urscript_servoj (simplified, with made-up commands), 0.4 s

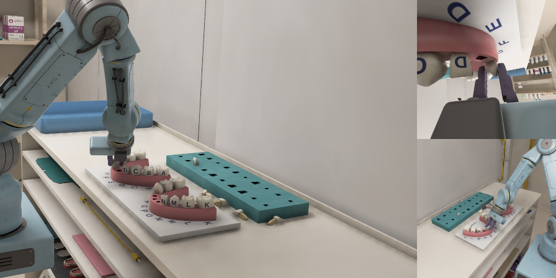R joints 51 38 64 142 35 5 74, 413 110 63, 20 60 -78, -94 33 0, 18. Torso joints 495. Base. Camera -87 -1200 471, 50 84 -23, 87 -50 6
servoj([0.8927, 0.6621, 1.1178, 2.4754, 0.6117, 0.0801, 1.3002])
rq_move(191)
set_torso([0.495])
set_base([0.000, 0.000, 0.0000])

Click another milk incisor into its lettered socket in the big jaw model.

servoj([0.8687, 0.6846, 1.1022, 2.4740, 0.6180, 0.0495, 1.3032])
rq_move(254)
set_base([0.000, 0.000, 0.0001])
